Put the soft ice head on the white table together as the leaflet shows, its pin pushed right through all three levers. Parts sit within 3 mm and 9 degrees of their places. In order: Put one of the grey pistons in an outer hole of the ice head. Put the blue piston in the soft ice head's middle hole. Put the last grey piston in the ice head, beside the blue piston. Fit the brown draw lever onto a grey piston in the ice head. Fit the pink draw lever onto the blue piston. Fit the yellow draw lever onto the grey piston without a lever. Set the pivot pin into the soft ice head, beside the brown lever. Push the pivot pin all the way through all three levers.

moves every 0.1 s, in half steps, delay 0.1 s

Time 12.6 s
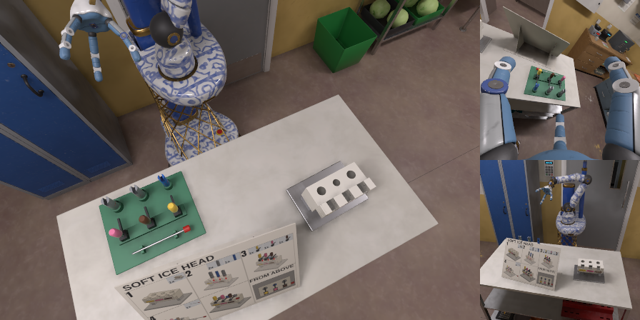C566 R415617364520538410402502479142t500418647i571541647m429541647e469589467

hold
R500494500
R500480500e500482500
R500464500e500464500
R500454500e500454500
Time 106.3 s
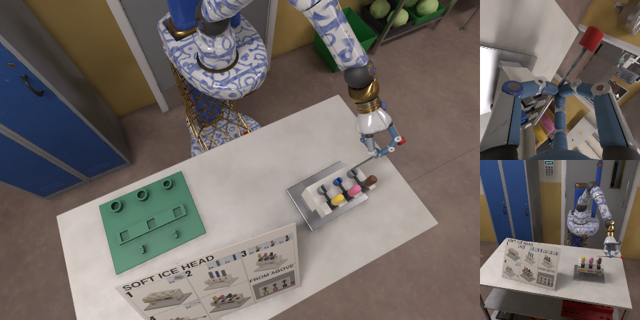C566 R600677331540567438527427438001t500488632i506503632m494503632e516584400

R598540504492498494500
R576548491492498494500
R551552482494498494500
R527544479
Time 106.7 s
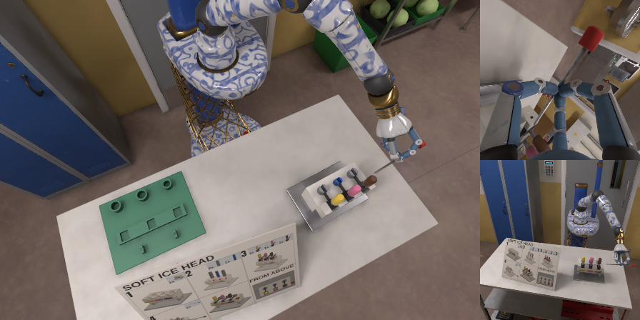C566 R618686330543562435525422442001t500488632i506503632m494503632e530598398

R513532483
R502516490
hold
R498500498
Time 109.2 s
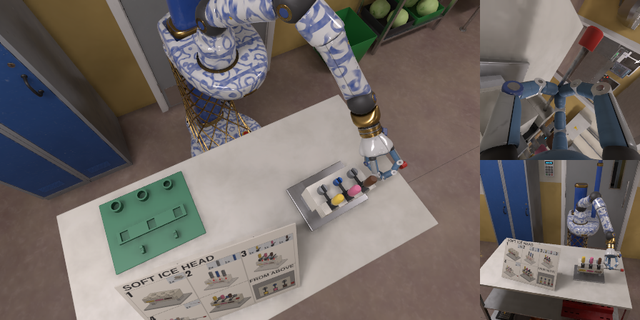C566 R604692318538561431527421445001t500488632i506503632m494503632e528600393

hold
hold
Rt500505497i495497495m506497495
Rt500500499i502501499m498501499
Rt500496501i508504501m492504501
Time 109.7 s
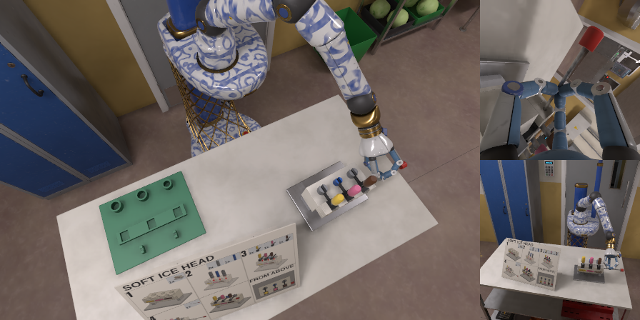C566 R604692318538561431527421445001t500488632i506503632m494503632e528600393

Rt500496501i508504501m492504501
Rt500496501
Rt500499500
hold
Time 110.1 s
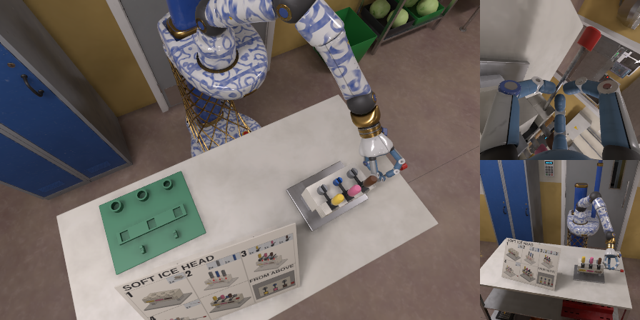C566 R604692318538561431527421445015t500483633i513507632m487507633e528600393

hold
hold
R494492510
R491486518t500503500i498499500m503498500
R499484522498496504500t500505500i496498500m505497500
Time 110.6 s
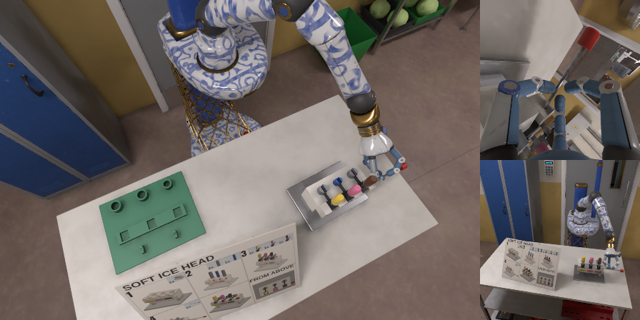C566 R603691319538561431527421445016t500484633i514508632m486508633e527600393

R515490523496492510500t500505500
R537498528493488518500t500505500i496498500m505497500
R553502532487484525500t500504500i496497500m505497500
R561504533485482529500t500505500i496497500m505497500
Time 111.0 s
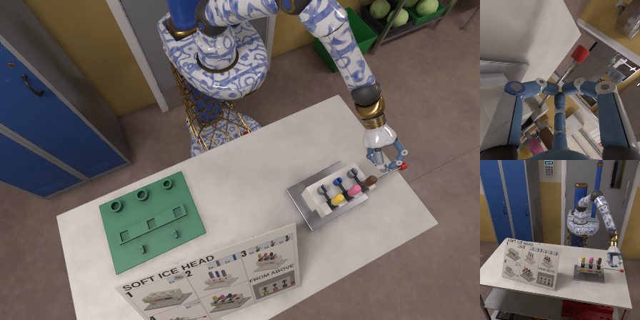C566 R608690325537562431538422451005t500490633i510506633m492505633e529598397

R563506533485480529500t500505500i496497500
R565506533485480529500i495498500m503498499
R563506531487480527500t500503498i496498497m505497496
R553508520489484522500t500503498i496497497m506496496
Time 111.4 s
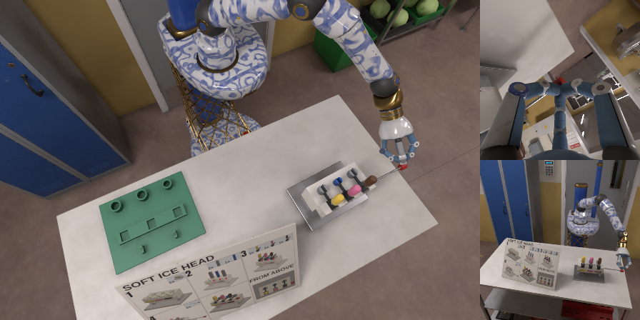C566 R621691331534562430560428466000t500493634i507504634m494504635e537605401

R538512506491488516500t500503497i496497496
R524518489494494508500
R511520476498498504500
R491514474498500502500
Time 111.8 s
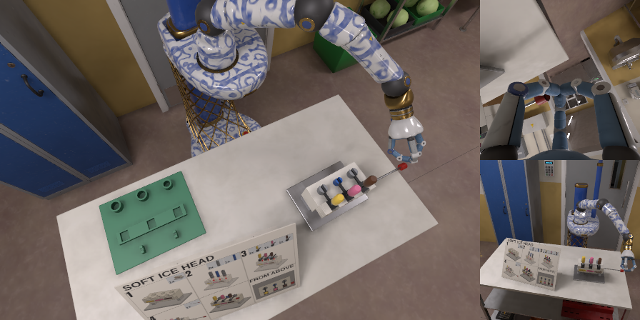C566 R629695331533563429570433473000t500493633i507504633m494503634e542614401

R473506479498504502500m505497496
R461498480496508504500m505498496
R455498478496510506500t500503498
R453496476496512508500t500504497i494497496m506496495
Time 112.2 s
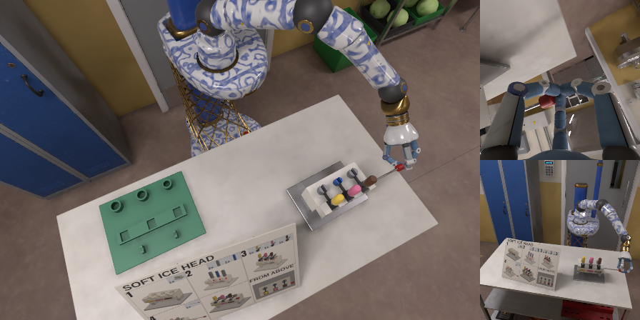C566 R623696327529562427571435472000t500493633i507504633m495504634e542615400

R449496476494514510500t500506496i492496495m508494494
R449496476494516510500i493496495m508495494e494496492
R449496476494516510500t500505497m507496495
R451496476494516510500
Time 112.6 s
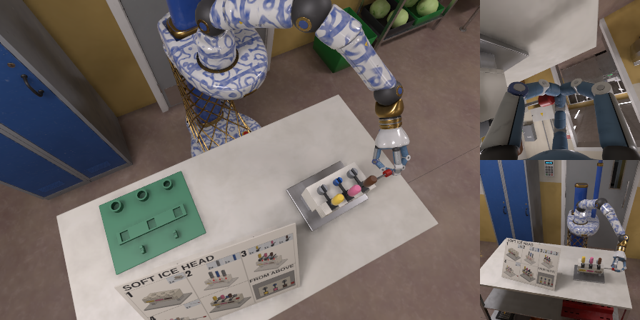C566 R612695321517561423572439467000t500493633i507504633m495503634e540612399

R455498480494514510500m507495494
R465498485496512508500m507496495
R476498489496508504500
R482498491496506504500
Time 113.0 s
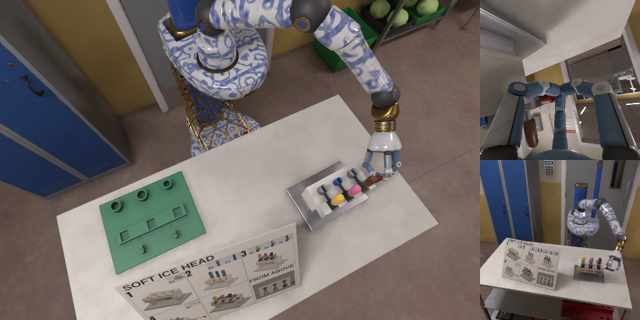C566 R603695317506559420573442463000t500493633i507504633m495503634e539612398

R484498491498506504500
R484500493498506504500
R486500493t500506497i492496495m508495494
Rt500505497i493496496m507495495
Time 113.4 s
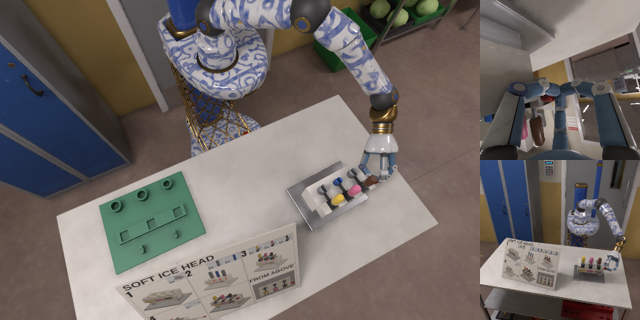C566 R599695316501558418573444461000t500493633i507504633m495504634e540612398

Rt500506496i492496494m508494493
Ri491495493m509494492
Rt500507495i490494493m510493492
R496498498t500508494i488493491m511492490
R502496506t500509493i487493490m512492489
R511488516i488493490
R525472527t500501497i495497494m505496494
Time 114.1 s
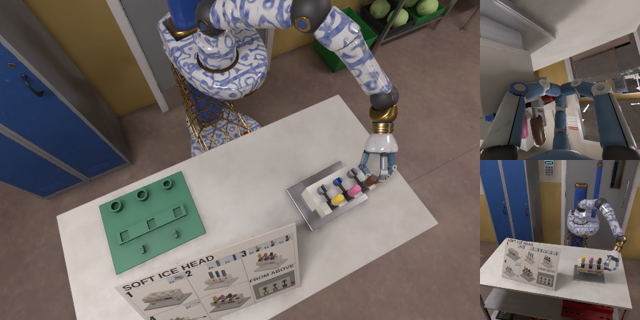C566 R599694316501558418573444461000t500494633i507504633m495504634e540612398

R537454532t500488499i508505498m491504498
R543442532500502500500t500481501i516510500m482510500
R545436530t500482502i517510501m483510500
R545436532t500488502m487507501
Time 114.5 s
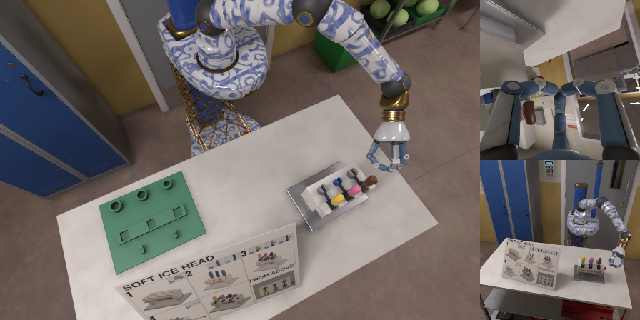C566 R606686322500558418573444461014t500483632i512507631m488507632e541611402

R541438528
R533452523t500498500
R521472513t500500499
R508486506
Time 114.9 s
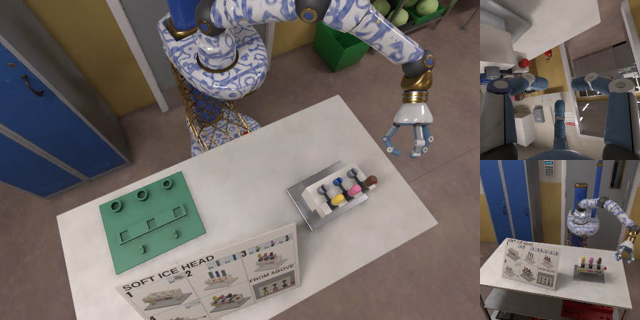C566 R615673328500558419573444460040t500472634i524514632m476514633e543611405

hold
R500498500
hold
hold
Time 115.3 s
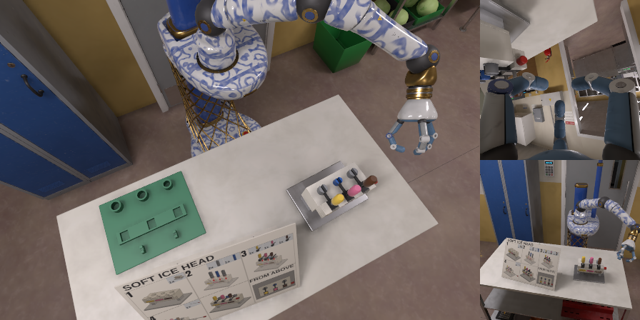C566 R616672329500558418573444461040t500472633i525514632m476514633e543611406

hold
hold
hold
hold
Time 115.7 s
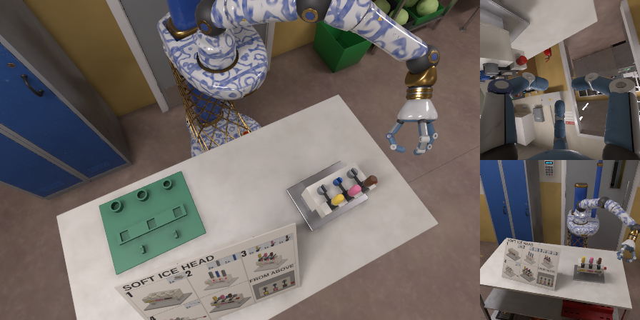C566 R616672329500558418573444461040t500472633i525514632m476514633e543611406

hold
hold
hold
hold
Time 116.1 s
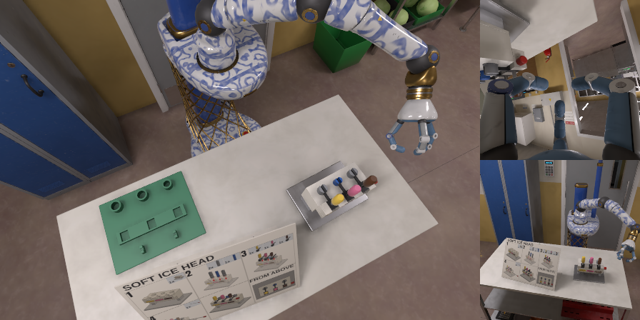C566 R616672329500558418573444461040t500472633i525514632m476514633e543611406

done
